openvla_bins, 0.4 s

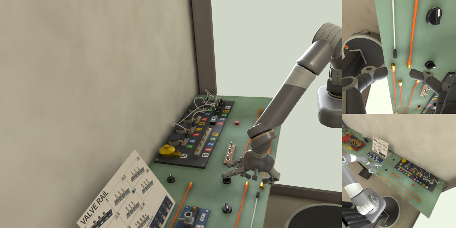R 350 269 1401, 11 71 70, -92 -19 34, 44, tips 0 -35 158, 30 125 156, 0 32 160, -30 123 159. Base. Camera 1019, -12 -88 -46

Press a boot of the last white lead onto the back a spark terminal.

129 136 118 129 126 121 74 128 128 128 128 128 128 128 128 128 128 128 128 128 128 128
